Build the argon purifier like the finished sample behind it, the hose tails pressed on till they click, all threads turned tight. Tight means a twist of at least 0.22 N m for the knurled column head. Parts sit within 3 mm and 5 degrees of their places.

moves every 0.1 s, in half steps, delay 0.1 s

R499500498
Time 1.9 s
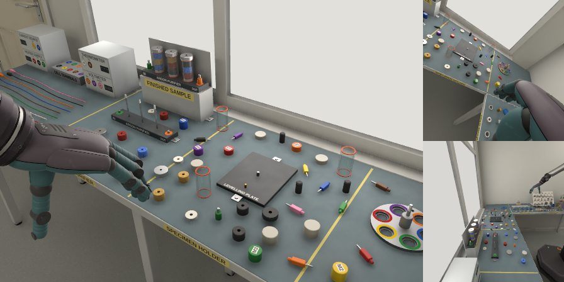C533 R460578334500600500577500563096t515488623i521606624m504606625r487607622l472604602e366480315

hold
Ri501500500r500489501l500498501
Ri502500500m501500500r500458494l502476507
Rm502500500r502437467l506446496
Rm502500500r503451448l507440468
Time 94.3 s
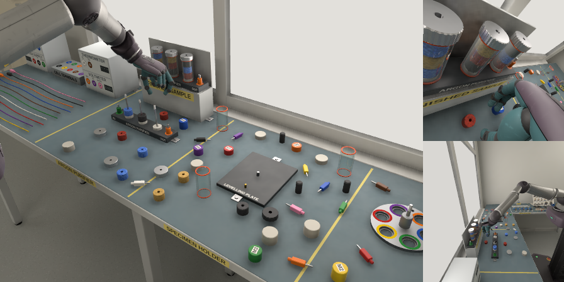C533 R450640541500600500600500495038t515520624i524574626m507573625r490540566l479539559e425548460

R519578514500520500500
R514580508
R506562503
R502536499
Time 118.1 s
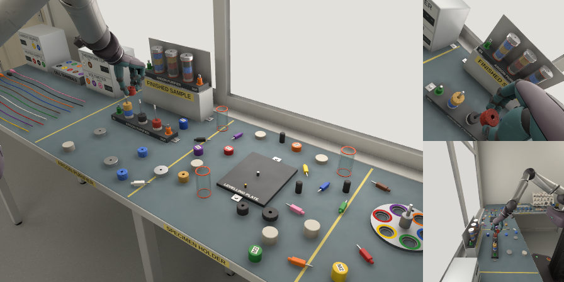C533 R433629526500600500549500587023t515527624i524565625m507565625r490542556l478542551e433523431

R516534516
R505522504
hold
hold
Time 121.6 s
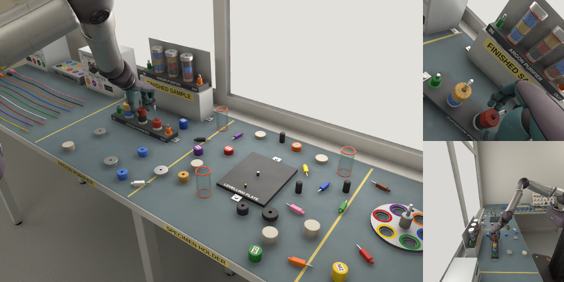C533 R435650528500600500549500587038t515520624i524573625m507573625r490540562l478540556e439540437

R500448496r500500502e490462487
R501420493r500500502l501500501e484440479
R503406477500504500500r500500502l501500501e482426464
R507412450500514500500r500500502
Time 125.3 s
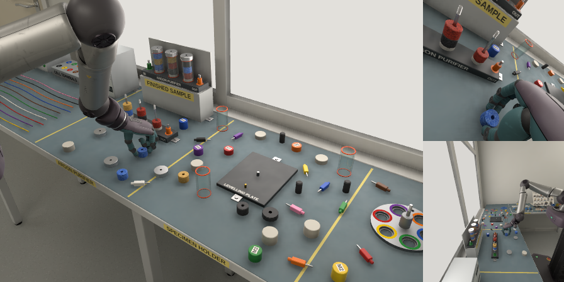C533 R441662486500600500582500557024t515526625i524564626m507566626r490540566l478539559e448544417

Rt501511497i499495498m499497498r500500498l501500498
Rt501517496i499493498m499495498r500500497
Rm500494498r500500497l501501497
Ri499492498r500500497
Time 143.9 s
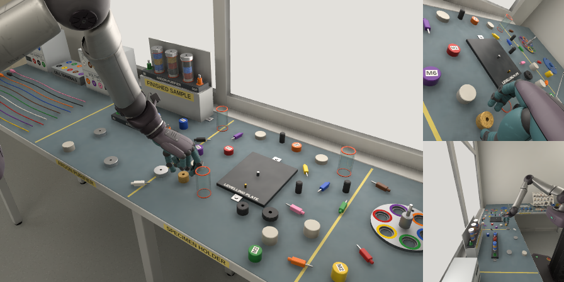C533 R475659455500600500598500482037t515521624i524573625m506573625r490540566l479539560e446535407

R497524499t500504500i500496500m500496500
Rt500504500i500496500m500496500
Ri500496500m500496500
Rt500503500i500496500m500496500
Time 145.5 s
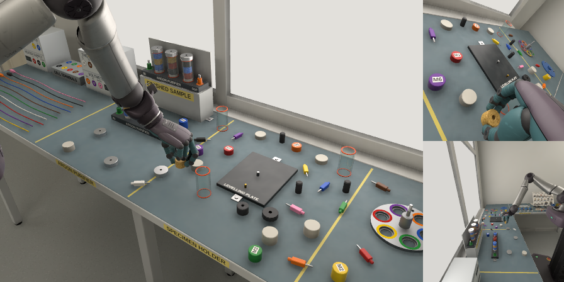C533 R472648460500600500599500486023t515527624i523564625m506566625r490540559l479539554e442526407

R448440595500452500500l500501498e475462525
R441452608500450500500i500495498e481476536
R436458616500448500500t501511497r499501499l500501499e481482545
R434462619500448500500l500501499e484488545
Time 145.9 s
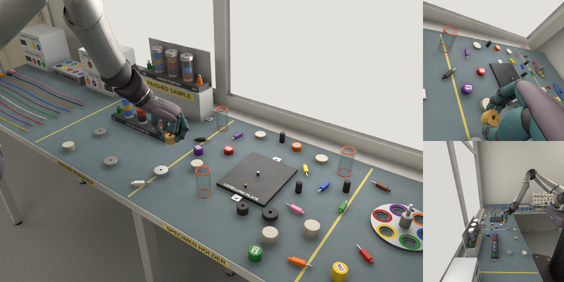C533 R464639476500600500599500513023t515527624i524564625m506566625r490541557l479541552e438521412

R434464619500448500500i499495499r500501499e484492545
R434464619502448499500t501511497m500494498r500501499l500501499e484494545
R434464619502448499500t501512497i499494499r500502499e485496547
R433464618502448499500e485498547
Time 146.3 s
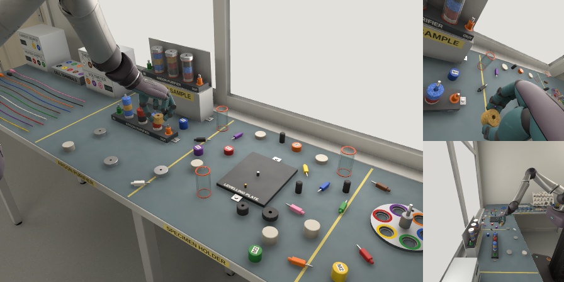C533 R453634495500600500592500540023t515528624i524564625m506566625r490543556l478542551e435519419

R434464617500450500500e487502546
R434464617501450502500m500493498
R435462618501450502500t501513497i499493498
R438474610501452502500
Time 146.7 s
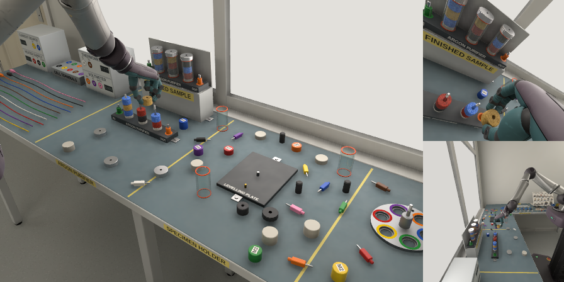C533 R443629513500600499577500564022t515528624i524564625m506566625r490543556l478542551e433520427

R444496597502456499500
R457520572502466499500
R474538544
R488540520
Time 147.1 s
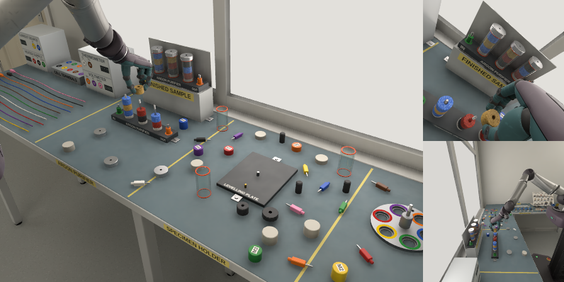C533 R436629526500600499563500577022t515528624i524564625m506566625r490543556l478542551e432523433

Re511528512
hold
hold
hold
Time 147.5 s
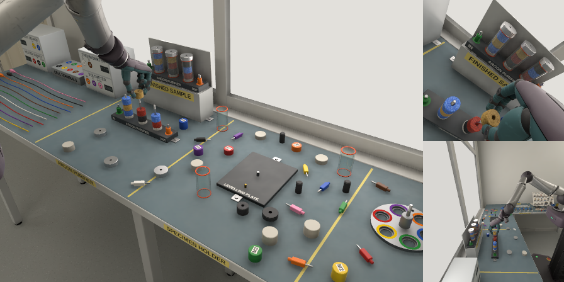C533 R435633528500600500562500579022t515528624i524564625m506566625r490543556l478542551e434527436

hold
hold
hold
R500498496
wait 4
R499502498
R497506499
R497510499
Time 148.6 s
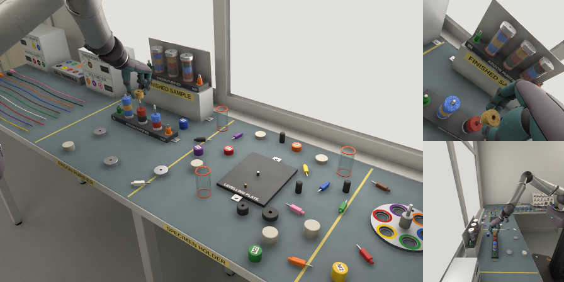C533 R435634528500600500562500579022t515528624i524564625m506566625r490543556l478542551e434528436

R497512499
R499512498
R499512498
R501512497
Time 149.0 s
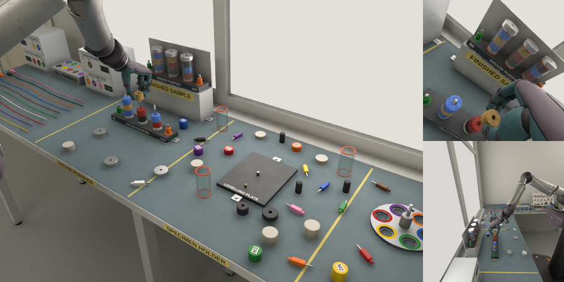C533 R435636528500600500562500579022t515528624i524564625m506566625r490543556l478542551e434529437

R500512496
R500510496
hold
hold
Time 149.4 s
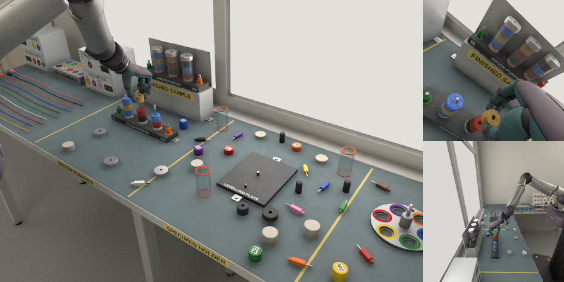C533 R435638528500600500562500579022t515528624i524564625m506566625r490543556l478542551e434530437

hold
hold
R499510498
R499524498
R499534498
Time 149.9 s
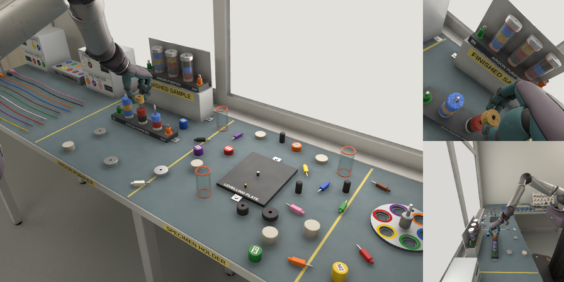C533 R435639528500600500562500579022t515528624i524564625m506566625r490543556l478542551e435531438

R499536498t500510497i499495498m500495498
R501526497t500503499i500498499m500498499
R500516496t500499500i500501500m500501500
Rt500497500i500504500m500503500
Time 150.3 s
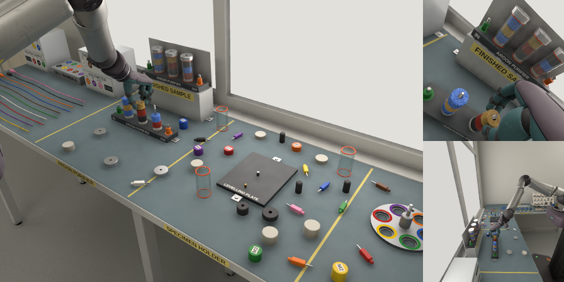C533 R435644528500600500562500579024t515526624i524564625m506566625r490543556l478542551e436534439

Rt500496500i500505500m500505500
Rt500494500i500508500m500507500r500498504l500498504
Rt500496500m500505500r500499503l500499503
R499498498m500502500r500498506l501498505
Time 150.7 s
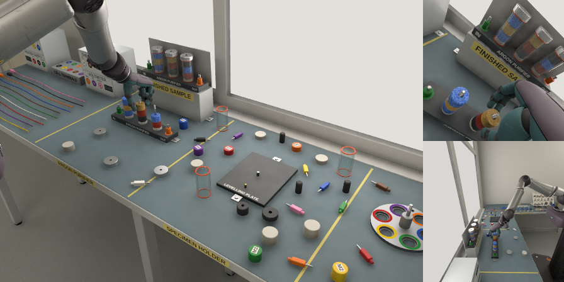C533 R435645528500600500562500579037t515521624i524573625m506573625r490542559l478541554e436535439

Rr500499504l500500503
R499488498r500500504l500500503
R499470498r500500502l500500502
R503440494r500500502e493462479
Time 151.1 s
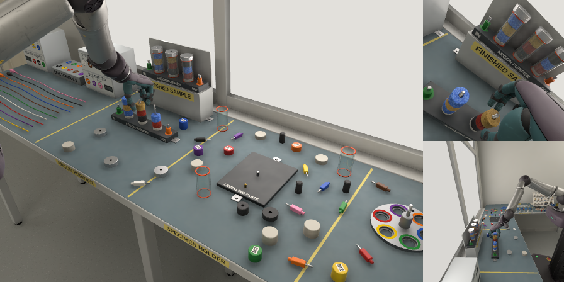C533 R435643528500600500562500579038t515520624i524574625m506574625r490541563l478540557e435534439

R508410486r500500502l501500501e487438464
R521392468500502500500r500500502l501500501e485424444
R536390446500508500500r500499501e483416427
R555410422500516500500r500499501l500499501e486426416
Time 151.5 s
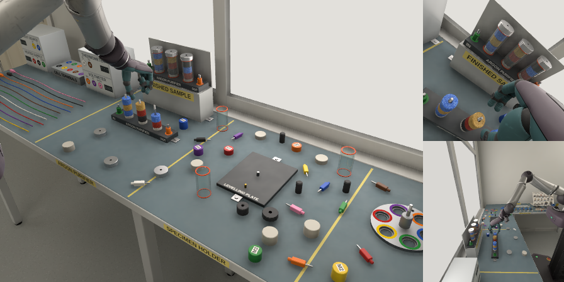C533 R438629525500600500563500578039t515520624i524574625m506573625r490541566l479540559e433523432

R569440402500522500500
R579474387500526500500
R584498380498528501500
R586512379498528501500e508484427
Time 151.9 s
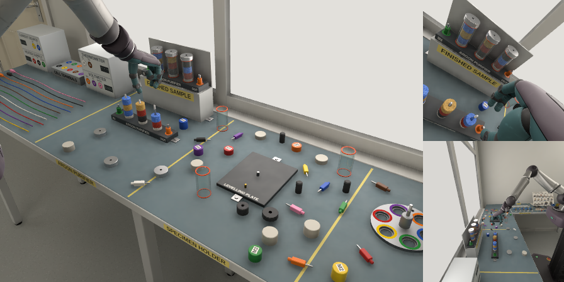C533 R449622509501600500572499569039t515520624i524574625m506573625r490540566l478539559e432514418

R586520379500526500500
R586520379500526500500
R586522379500526500500
R586522379500526500500e508502432
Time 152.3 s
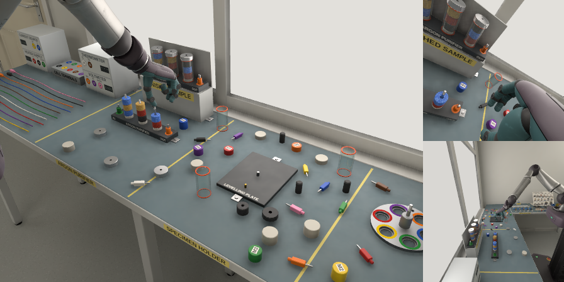C533 R463625490500600500581500558039t515520624i524574625m506573625r490540566l478539559e433513407

R584522380500526500500e509506433
R584524380500526500500e509510433
R584522380500526500500e507510439
R584522380500526500500e506512442
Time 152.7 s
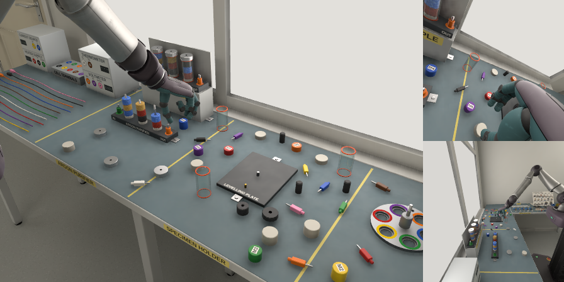C533 R477629471500600500589500546039t515520624i524574625m506573625r490540566l478539559e434514397

R586522379500526500500e506512444
R584522380500526500500e505514447
R586522379500526500500e505518451
R584520380500526500500e505518456
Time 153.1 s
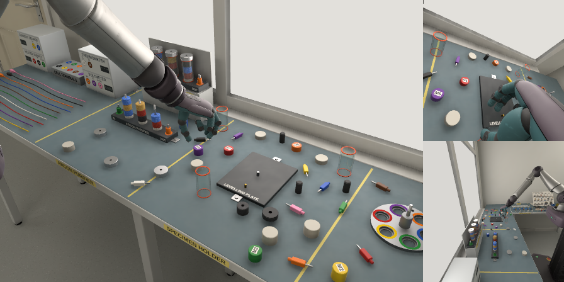C533 R490633453500600500594500533039t515520624i524574625m506573625r490540566l478539559e435516388

R584520380499526498500e506520458
R583524381499526498500e509526463
R582530384499528498500e515532464
R576548394500526500500e522548469
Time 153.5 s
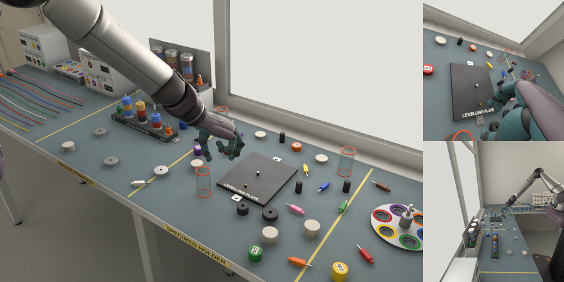C533 R504637434500600500598500519039t515520624i524574625m506573625r490540566l478539559e436520382

R563572412500520500500e534568470
R544588435
R524586461499506498500
R510566481
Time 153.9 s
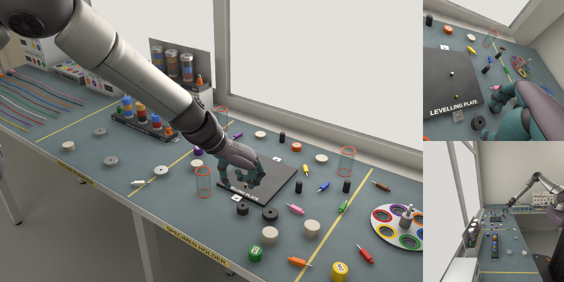C533 R513649422499600500599501510039t515520624i524574625m506573625r490540566l478539559e441530378

hold
hold
hold
R498500501
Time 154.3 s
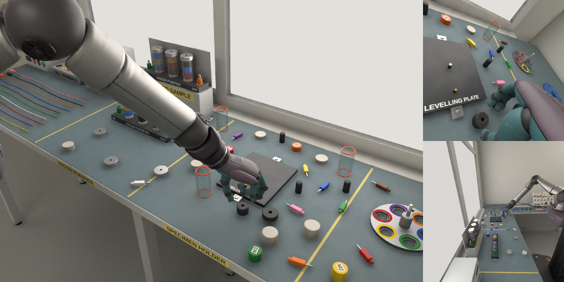C533 R513653421500600500600500510039t515520624i524574625m506573625r490540566l478539559e443535377

hold
R498502501
R500514500
R501530502
R501546502
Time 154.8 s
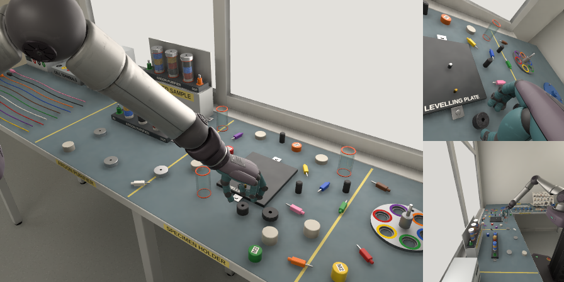C533 R513655421500600500600500510039t515520624i524574625m506573625r490540566l478539559e444536377

R501550502t500504500i499496500m500495500
R500538500
R498522501t500504500i500496500m500495500e505524493
Rt500503500i500496500m500495500e502516492
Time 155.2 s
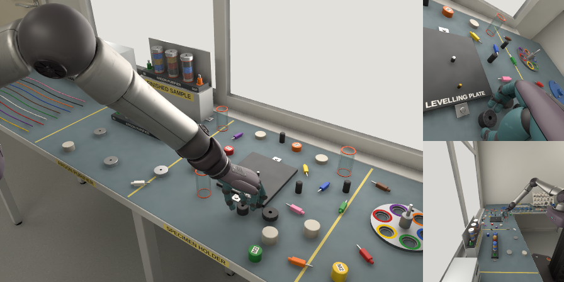C533 R514661421500600500600500510032t515523624i524571625m506570625r490540566l478539559e446542377

Rt500503500i500496500m501495500
Rt500504500i500496500m501495500
Rt500499500i500496500m501500500
Ri500496500m500501499
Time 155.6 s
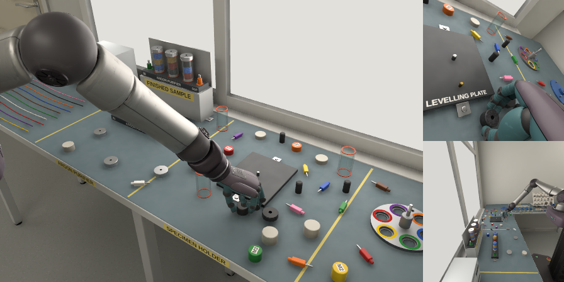C533 R514663422500600500600500510025t515525624i524566625m507565626r490540566l478539559e446544375

Rt500503499i499500500m499497499
Rt501510498i500499499m499495498r500500499l501500499
Rt501511498m500495499r500500497l501500497
Rt501511498i500497499m500495499
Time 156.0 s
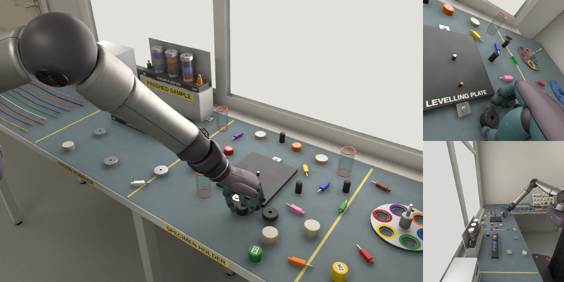C533 R514663422500600500600500510024t515526624i524565625m506564625r490540565l479539559e446544375

Ri499496499r500500497l501500497
R497498502i499495499m500494498r500500497
Rr500500497l501501498
R497500502t500510498m500493498r500500497l500500498
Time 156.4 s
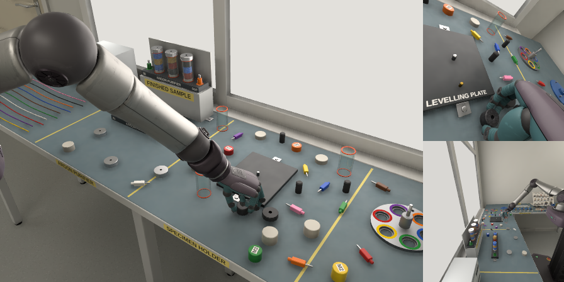C533 R514663422500600500600500510023t515527624i524565625m506564625r490540561l479539555e446544375

Rr500500497l500500498
Rt500511498l500500498
Rr500501498l500501498
hold
R496490500t501512497m499493497l500501499
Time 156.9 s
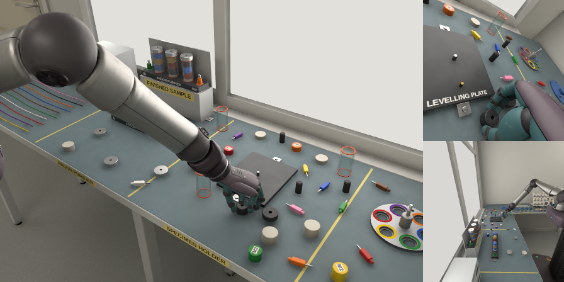C533 R514663422500600500600500510023t515526624i524564625m507564626r491540558l479540552e446544375

R497472502t501514497i499495499r499501499l500501499
R491444509t501514496m500492497
R485412522r499501499l500501499
R467402544500492500500i499494498r500502499e471412525
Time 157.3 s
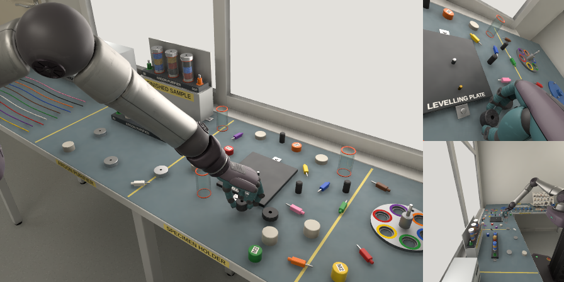C533 R513656423500600500600500510023t515527624i523565625m507564625r490541557l478541551e444537377

R449406569500480500500e469416526
R434424592500470500500e474434528
R425444608500464500500e482450533
R420460615500464500500e489464538
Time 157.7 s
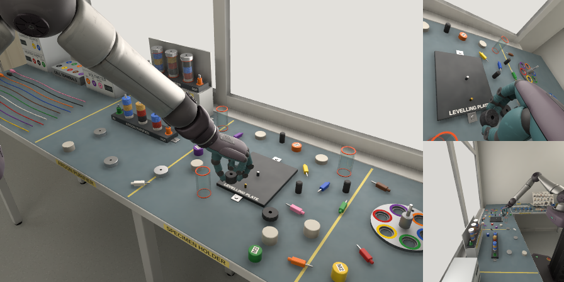C533 R504643435501600500597500522023t515527624i523564625m507564625r490543556l478542550e440526381

R417468619501464502500e494474542
R416472620501464502500e494476547
R416472620501464502500e495480549
R416472620500464500500
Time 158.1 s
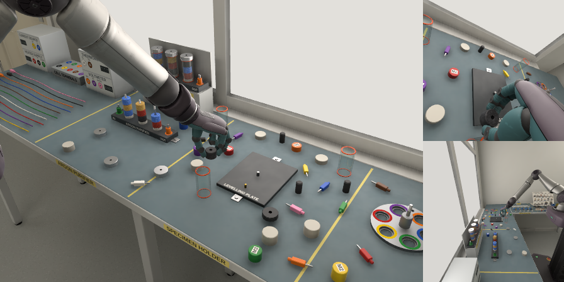C533 R492638454500600500591500541023t515527624i523564625m507564625r490543556l478542550e439521388

R416472620500466500500
R416470620500466500500e493482561
R416472620500466500500
R415472618500466500500
